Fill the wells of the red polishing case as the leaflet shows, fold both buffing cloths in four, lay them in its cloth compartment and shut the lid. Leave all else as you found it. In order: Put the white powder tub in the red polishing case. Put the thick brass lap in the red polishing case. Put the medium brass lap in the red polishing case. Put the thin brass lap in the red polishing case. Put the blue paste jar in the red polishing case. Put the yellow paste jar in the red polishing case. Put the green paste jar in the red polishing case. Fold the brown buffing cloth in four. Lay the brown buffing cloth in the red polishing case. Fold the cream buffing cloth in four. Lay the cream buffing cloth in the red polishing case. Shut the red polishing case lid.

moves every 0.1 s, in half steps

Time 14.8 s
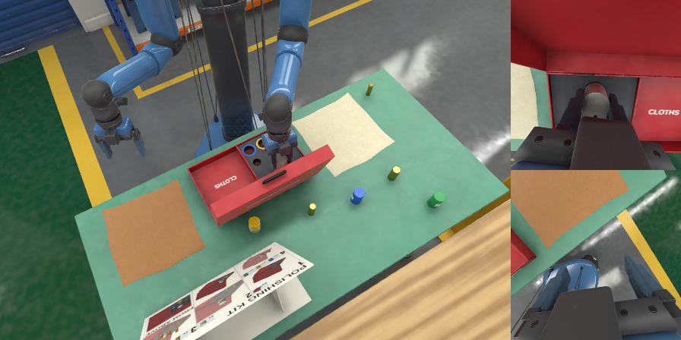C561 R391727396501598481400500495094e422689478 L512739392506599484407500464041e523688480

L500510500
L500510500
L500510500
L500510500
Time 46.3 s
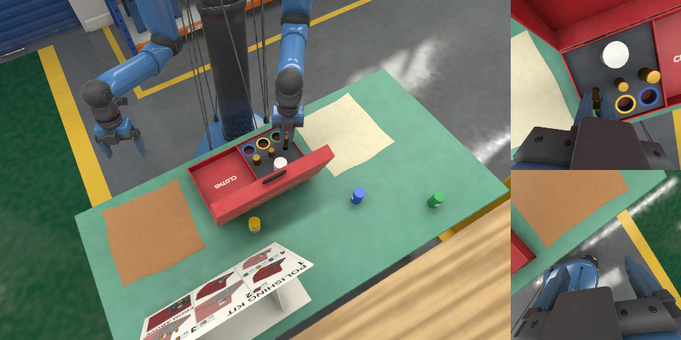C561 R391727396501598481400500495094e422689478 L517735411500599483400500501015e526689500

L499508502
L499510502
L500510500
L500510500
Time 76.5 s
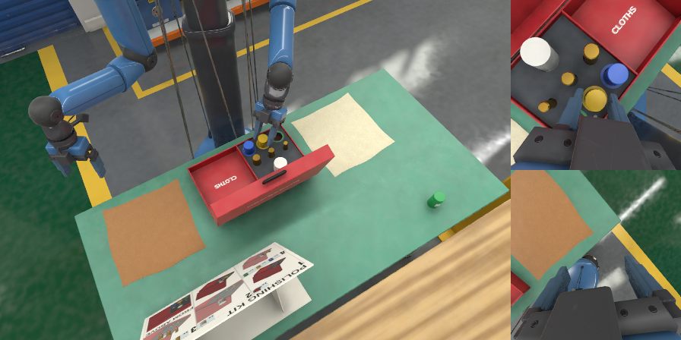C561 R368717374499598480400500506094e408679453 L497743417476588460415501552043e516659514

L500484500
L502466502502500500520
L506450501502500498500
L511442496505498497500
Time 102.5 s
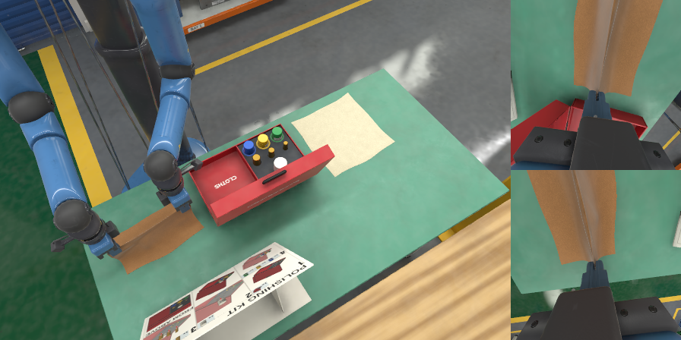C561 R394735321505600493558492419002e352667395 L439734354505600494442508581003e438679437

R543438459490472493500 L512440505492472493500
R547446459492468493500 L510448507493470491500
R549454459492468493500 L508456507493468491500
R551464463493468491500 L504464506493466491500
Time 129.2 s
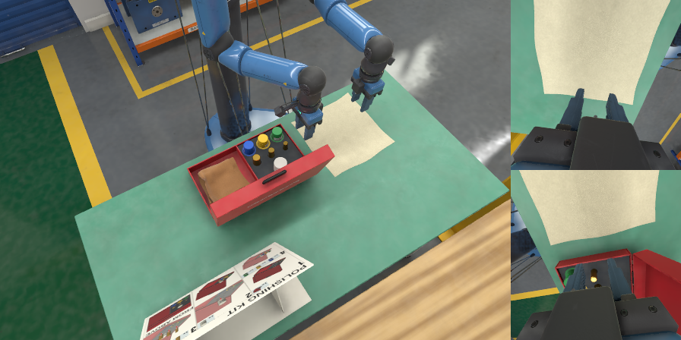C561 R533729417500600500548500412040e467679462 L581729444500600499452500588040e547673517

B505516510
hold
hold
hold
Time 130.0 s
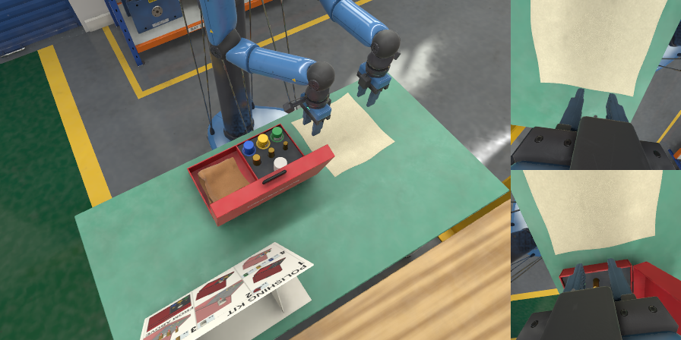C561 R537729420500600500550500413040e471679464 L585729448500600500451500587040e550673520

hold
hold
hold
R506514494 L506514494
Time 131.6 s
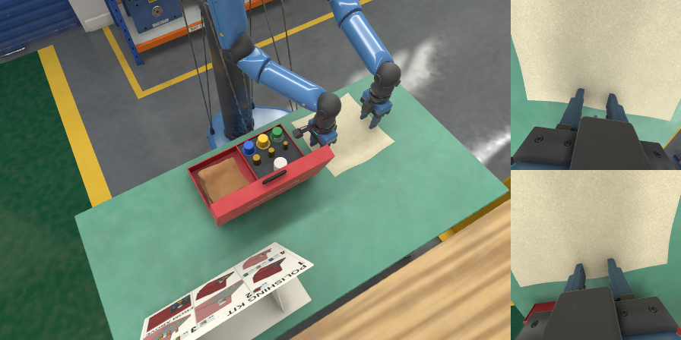C561 R545754414500600500550500414040e480679458 L592754442500600500450500586040e558666508

R498506501500500500490 L498506501500500500490
R500506500500500500490 L498504501500500500490
R500506500500500500490 L498504501501500502490
hold
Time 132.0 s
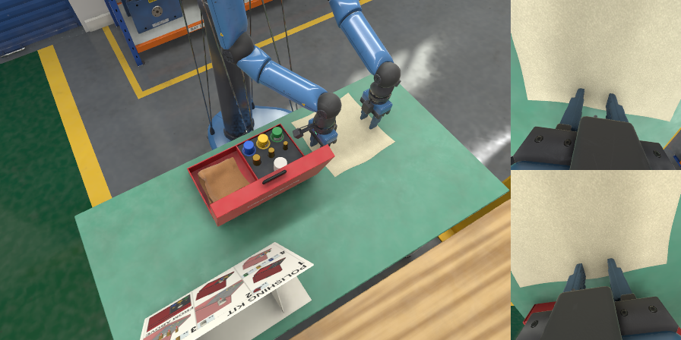C561 R545754414500600500550500414040e480679458 L592754442500600500450500587034e558666508

L501504502500500500490
R498506501500500500490 L501504502500500500490
R498506501500500500490 L498504501500500500490
R498506501500500500490 L498504501500500500490
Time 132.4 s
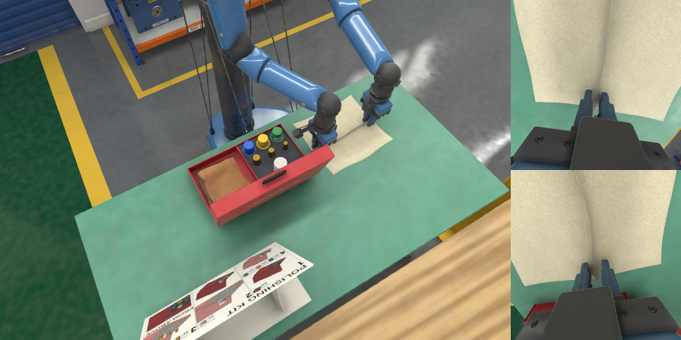C561 R545754414500600500550500414020e480679458 L592754442501600500450500587014e558666508

R497506499502500499490 L501504502501500502493
R499506498502500499494 L501504502501500502495
R500506500500500500494
hold
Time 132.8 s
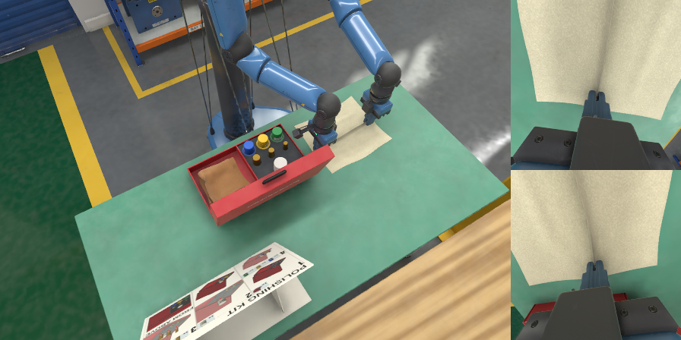C561 R545754414501600500550500414003e480679458 L592754442500600500450500587003e558666508

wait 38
R500504500
R500496500 L498496501
R500488500 L498486501
R500482500 L500480500
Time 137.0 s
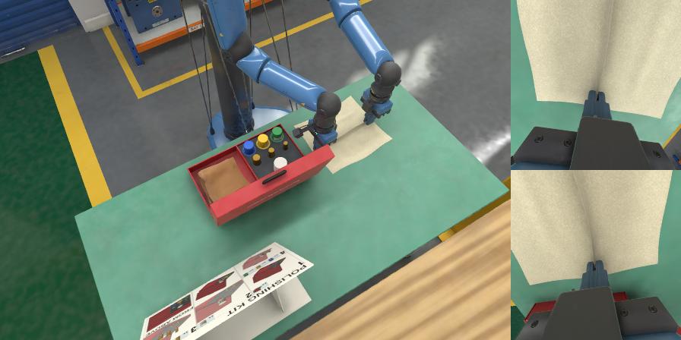C561 R545753414500600500550500414003e480679458 L592753442500600500450500587003e557667509

R498482501 L500482500
R498488501 L498490501
L498496501
hold
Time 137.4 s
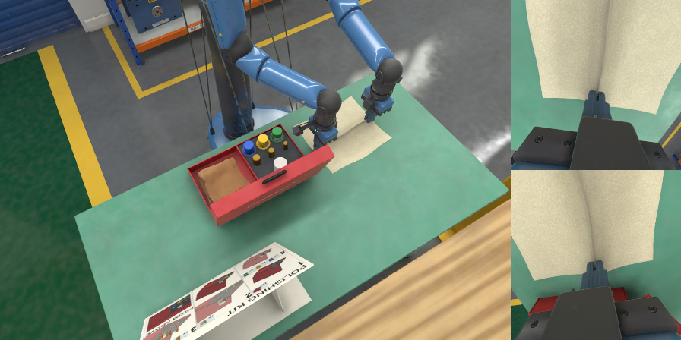C561 R545750414501600500550500414003e479679459 L592750442500600500450500587003e557667510

hold
R497486499498506501500 L504486491497506499500
R492468498497512499500 L506468478496512498500
R487450498493518497500 L507448468493518497500
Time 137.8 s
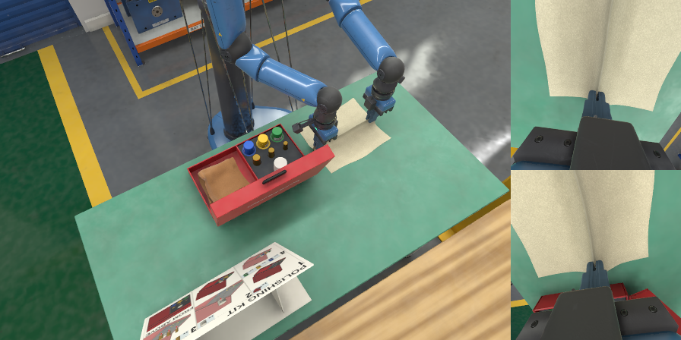C561 R544747414501600499546499411003e478679459 L593747440501600499454502589003e557667510

R486436499491524496500 L508436458491524496500
R486432499489528497500 L508432451490526494500
R486434499489530497500 L508434447491528496500
R487442501490532499500 L506442443489532497500
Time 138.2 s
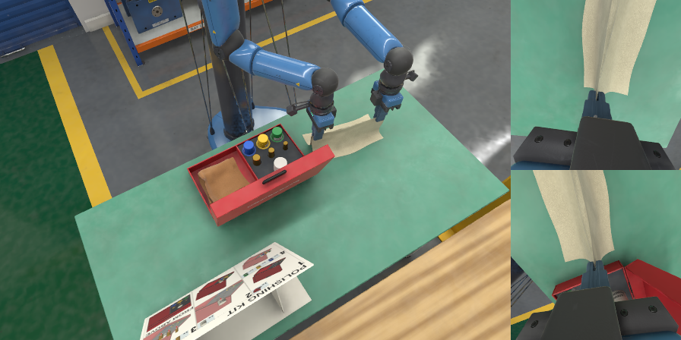C561 R541732414503599490527490404003e473679463 L594732430503600491472509596003e558665506

R489450502490534499500 L505448439489534497500
R490458503490534499500 L502458441490534499500
R492466507491534501500 L499464440490534499500
R495474508491534501500 L496472442490534499500
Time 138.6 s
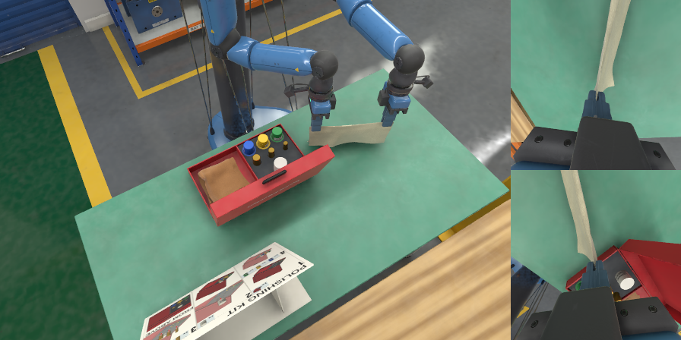C561 R539722415500598483502483402003e471679464 L595723416500598483499517598003e560659498

R498480513489534502500 L496478446488534500500
R502492520489532502500 L498490457489532502500
R506504526490530503500 L499504470489528502500
R512520535492522502500 L503520493491522501500
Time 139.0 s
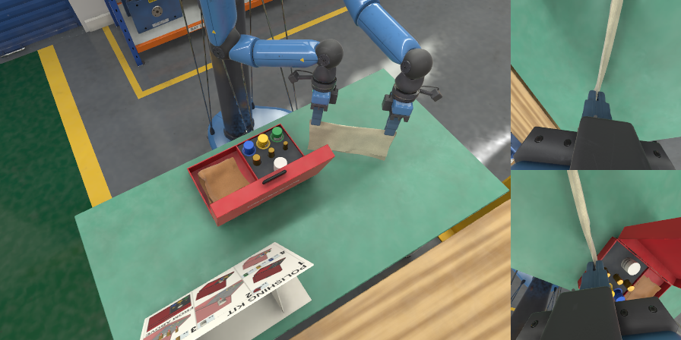C561 R540721419494597476478475406003e471679464 L594721406494597476522525594003e563653492

R514532543494514501500 L508532514492516502500
R513540546494510501500 L509540527492510502500
R514542543492506502500 L511542533492506502500
R513544541492504502500 L513544537490502503500
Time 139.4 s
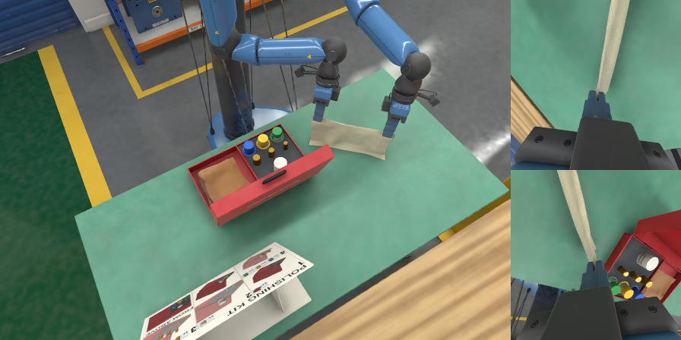C561 R543729428490595470470469410003e471679464 L596729411490595471530531590003e564657497

R514544543490502503500 L513544537490502503500
R513544541490500503500 L514544538488500503500
R513544541490500503500 L514542538488500503500
R513540541489500504500 L515540540488500503500
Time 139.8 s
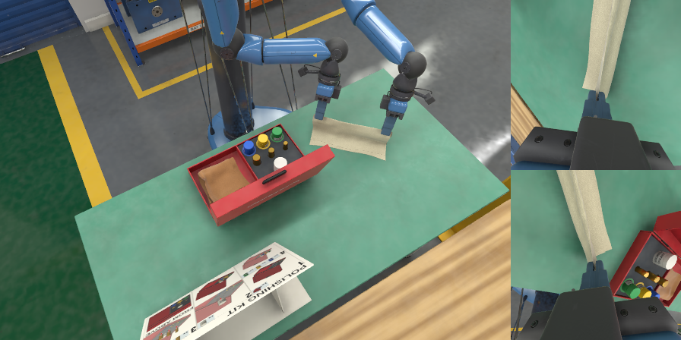C561 R546739437487592463470461413003e474679464 L599739420487592463530539587003e564663506

R513536541489500504500 L515538540488500503500
R512534539490500503500 L514534538489500504500
R513528537489500504500 L513530537487500505500
R514524538489500504500 L514526538486500504500
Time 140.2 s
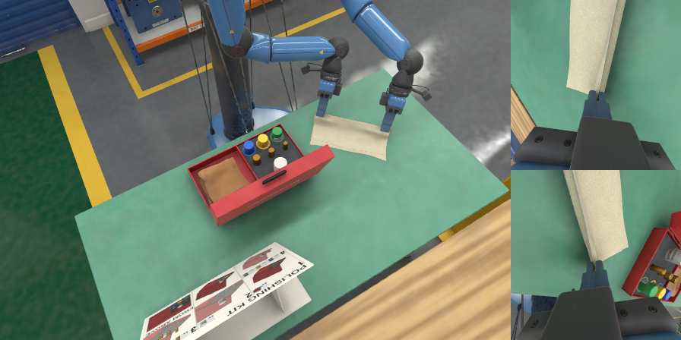C561 R549746446484587454472452417003e481679465 L602746428484588454528548583003e565667514

R512522539489500504500 L514522538488500503500
R511520533490500503500 L512518532488500503500
R508514525492500502522 L508514525490500503522
R504508514 L505508516
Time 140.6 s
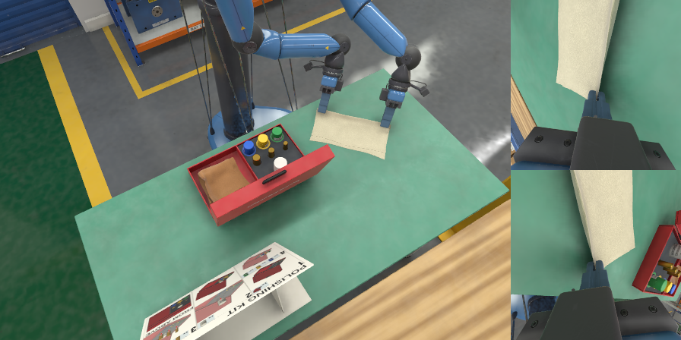C561 R551751453482583447473444422003e488678468 L604751436482583447527556578003e565669520

R500502504498500501500
hold
hold
hold
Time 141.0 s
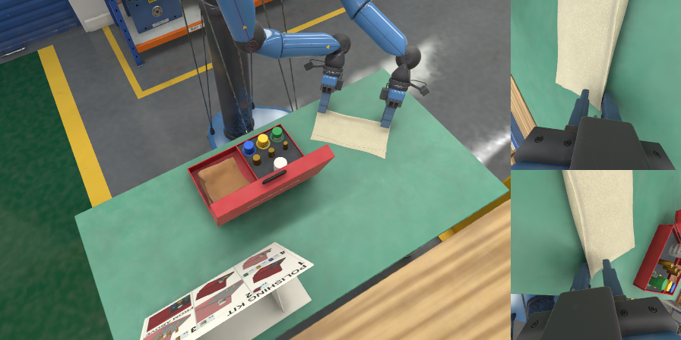C561 R551751454481582446473443422024e489677468 L605751436482583447527556578025e565669520

R501498502 L498498501
R502486508 L502486508
R505472513502498499515 L505472516500498500515
R502464508504494500500 L505464520504492500500
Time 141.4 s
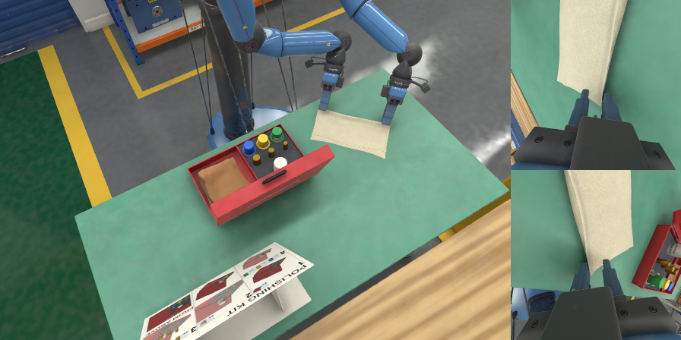C561 R552748455482583447474444422025e488678468 L605748438482583447527556578025e563671522

R502462499508488498500 L503462524508486498500
R501464486514480496500 L501464525512480497500
R499468475517474497500 L498468524517476497500
R498476466517472497500 L498474520517472497500
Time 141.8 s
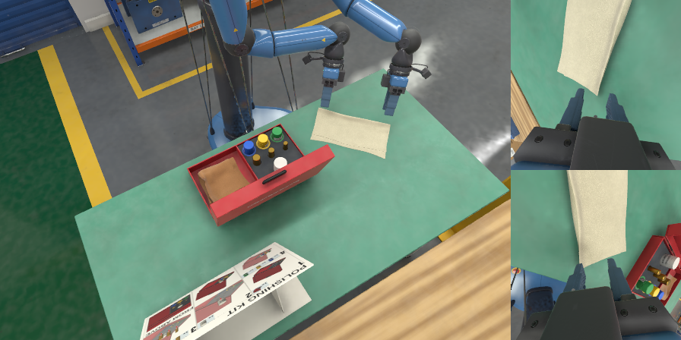C561 R552740453491588453485452413040e480679466 L606740444491588453516548586040e557674528

R501482462515470498500 L495482519515470498500
R502488461512468497500 L491490520513468499500
R502492461512468500500 L491494520513468499500
R505496462512468500500 L488496519513468502500
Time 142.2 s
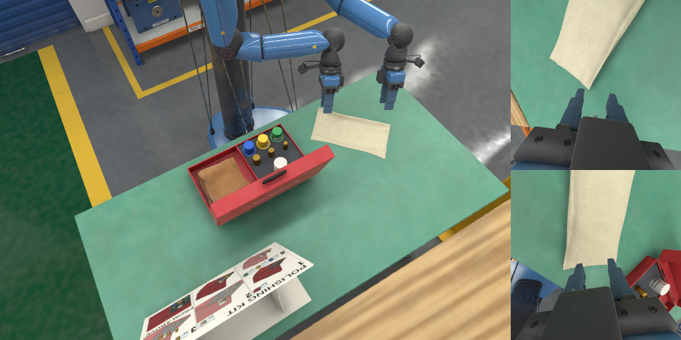C561 R553737444502593463506463407040e472679464 L604737448503592462494538592040e551676532

R508498463512468500500 L486496515513468502500
R507498461511468503500 L483500515513468502500
R510498462509468504500 L484500512511468503500
R511500463509468504500 L481500511510468506500
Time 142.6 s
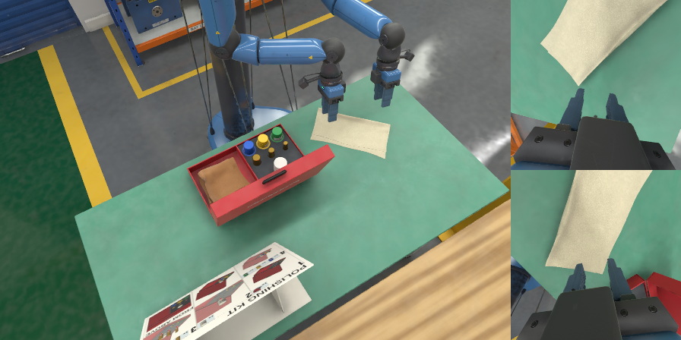C561 R555737436508596473529471409040e471679464 L601737451510596472471530591040e549677533

R512502465509466504500 L478502511510468506500
R513502467509466504500 L477502509510468506500
R514502468509468504500 L478502506510466506500
R515502470508468505500 L477502504510466506500
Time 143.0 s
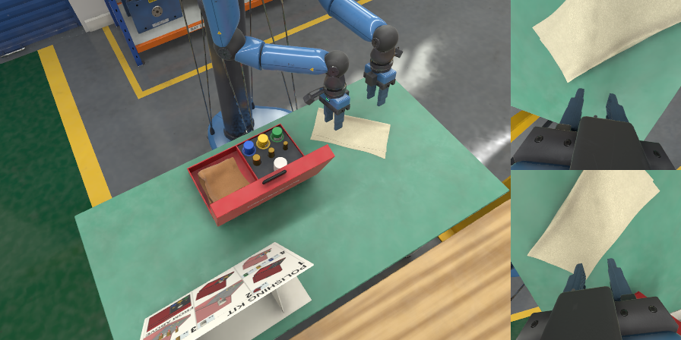C561 R557738428511598483553480417040e475679463 L596737453511598482447521582040e547677532

R516502472509468507500 L474504504509468507500
R519502473507466508500 L473504502507468508500
R517502474507466508500 L474504499507468508500
R516502476507468508500 L474502499507468508500
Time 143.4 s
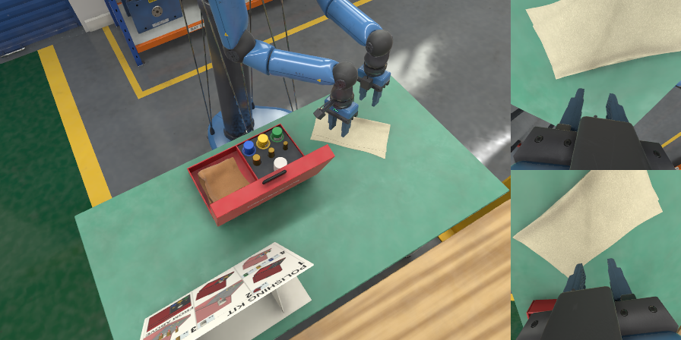C561 R561738422509599492573488433040e483678459 L590738454510599491427513567040e547676530

R519502477507468508500 L473502498507468508500
R518502480505468509500 L472504496508466509500
R518502483505468509500 L473504493506468510500
R517502485505470509500 L474502492503470510500
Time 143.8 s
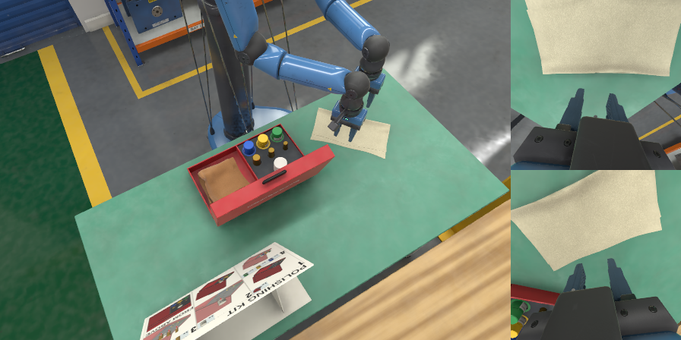C561 R565739417504600498588496453040e491676454 L584739452505600498412505547040e547675526

R515502486504474507500 L478502494502474508500
R511502491500482504500 L484500493503482505500
R507500496499488503500 L490500494502488503500
R503498498501494502500 L495500499
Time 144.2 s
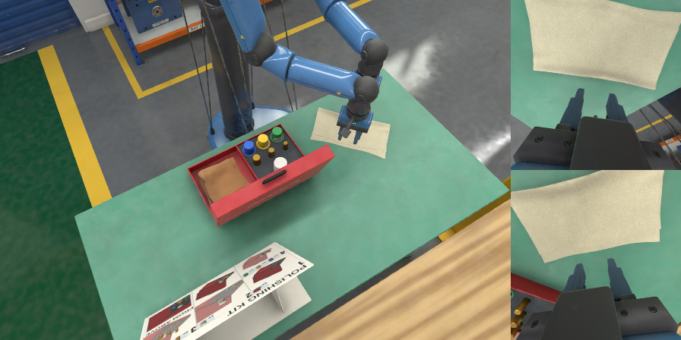C561 R568740415500600500594500467040e497675451 L580739451500600500406500533040e548675524

R500500500
hold
hold
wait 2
R503506501 L496506486
